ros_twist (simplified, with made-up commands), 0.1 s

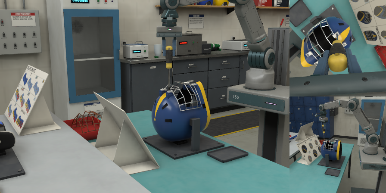R 600 -138 1196, 1 0 -100, 78 -63 1, 31. Base. Camera 1641 933 1331, -63 -75 -22, -77 64 -1

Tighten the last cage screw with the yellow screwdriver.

twist: {linear: {x: -0.007, y: 0.008, z: 0.000}, angular: {x: 0.00, y: 0.07, z: -2.11}}
gripper: {position: 0.022}
cmd_vel: {linear: {x: 0.000, y: 0.000}, angular: {z: 0.00}}
